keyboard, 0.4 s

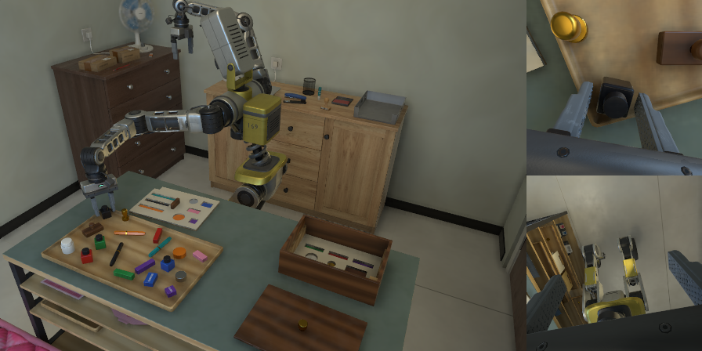R -350 501 1910, 0 100 0, 42 0 91, 110. L -537 883 1204, 8 99 -11, -82 0 -58, 46. Base. Camera 1747, 2 51 86, 100 -4 0

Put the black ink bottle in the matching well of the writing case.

L> a1 x25
